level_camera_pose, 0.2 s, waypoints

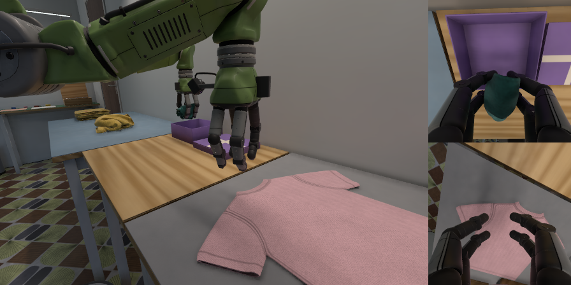R 36 129 345, 0 100 0, 44 0 90, 36, tips 18 -26 146, 18 26 147, -18 26 146, -18 -26 146. L -117 132 882, -1 100 0, 58 0 -81, 15, tips 18 20 147, 18 -11 146, -18 -14 147, -18 14 147. Base. Camera 241, -1 28 96, 100 4 0
R509532336500600500544500590036t500500500i500500500m500500500r500500500 L471533470499600500558500419015t500500500i500500500m500500500r500500500 B500500500

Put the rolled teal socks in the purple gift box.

L473534475500600500558500419015i500499500m500503499r500497499
